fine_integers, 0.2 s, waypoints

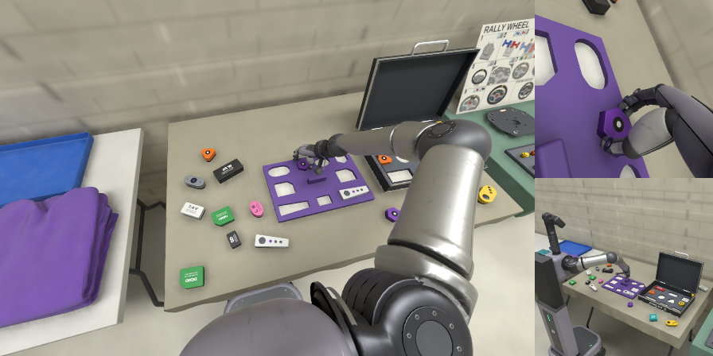R 542 -270 26, 1 -1 -100, 85 52 0, 42, tips 13 14 104, 19 70 105, 5 67 104, -8 34 53. Base. Head -14 57. Camera 117 -19 663, 52 -13 -84, -25 -97 0
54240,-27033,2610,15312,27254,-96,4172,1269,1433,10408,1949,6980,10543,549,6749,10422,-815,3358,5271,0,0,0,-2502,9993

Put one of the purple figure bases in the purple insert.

53663,-25806,4481,14215,27854,-76,2558,1273,1882,10363,1888,6680,10545,557,6481,10399,-815,3358,5078,0,-10,1,-2506,9989
